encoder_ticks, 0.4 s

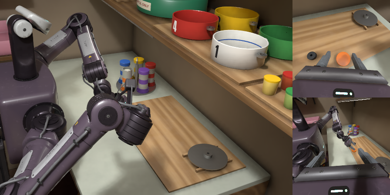R joints 88 118 -40 116 -78 87 -123, 254 -323 327, 21 91 -36, 98 -22 0, 110. L joints 119 19 -106 126 -59 -25 -13, 454 -57 59, 63 -34 -70, -48 -88 0, 69. Torso joints 528. Base. Camera -54 -1059 827, 41 77 -50, 90 -44 5
3050,3394,1587,3364,1163,3038,651,110,3408,2265,844,3477,1371,1759,1902,69,528,0,0,2048

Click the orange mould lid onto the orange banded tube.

3051,3395,1584,3365,1163,3038,650,110,3392,2250,840,3465,1387,1753,1885,69,529,0,0,2048
